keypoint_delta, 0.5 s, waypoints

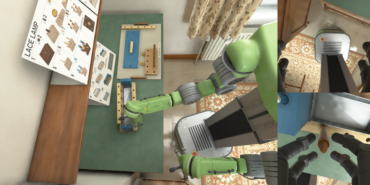R -104 1123 222, 0 100 1, -30 -1 95, 26, tips 18 -21 147, 18 21 147, -18 20 147, -18 -19 147. L 156 1035 -40, 0 100 0, -27 0 96, 126, tips 18 74 147, 18 -74 147, -18 -74 147, -18 74 147. Base. Camera 1213, -8 94 33, 100 8 0

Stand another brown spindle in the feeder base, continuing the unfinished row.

R500450501499500502501500494t500500500i500500500m500501500r500499500 L500499501500501499500501499 B500500500
